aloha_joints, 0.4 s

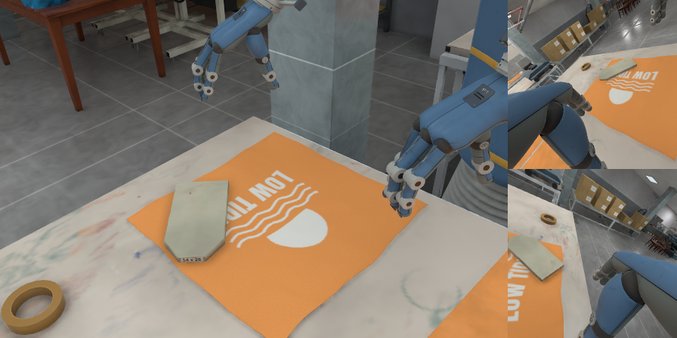R joints 137 -3 15 83 -40 -23 44, 841 -121 188, 0 0 -100, 100 0 0, 154, tips 26 -17 196, 37 167 199, 7 168 200, -22 168 194. L joints 168 15 -14 130 -52 2 32, 563 403 188, 0 0 -100, -100 0 0, 154, tips 26 17 196, 37 -167 198, 7 -168 200, -22 -169 194. Torso joints 178. Camera 1019 1027 737, -14 -81 -58, -98 21 -6
[2.930, 0.257, -0.241, 2.268, -0.913, 0.027, 0.563, 1.00, 0.026, 0.017, 0.196, 0.037, -0.167, 0.198, 0.007, -0.168, 0.200, -0.022, -0.169, 0.194, 2.396, -0.048, 0.263, 1.443, -0.704, -0.394, 0.760, 1.00, 0.026, -0.017, 0.196, 0.037, 0.167, 0.199, 0.007, 0.168, 0.200, -0.022, 0.168, 0.194, 0.178]

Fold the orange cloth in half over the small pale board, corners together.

[2.918, 0.245, -0.246, 2.269, -0.947, 0.044, 0.603, 1.00, 0.026, 0.017, 0.196, 0.037, -0.167, 0.198, 0.007, -0.168, 0.200, -0.022, -0.169, 0.194, 2.391, -0.051, 0.260, 1.446, -0.711, -0.386, 0.768, 1.00, 0.026, -0.017, 0.196, 0.037, 0.167, 0.199, 0.007, 0.168, 0.200, -0.022, 0.168, 0.194, 0.136]
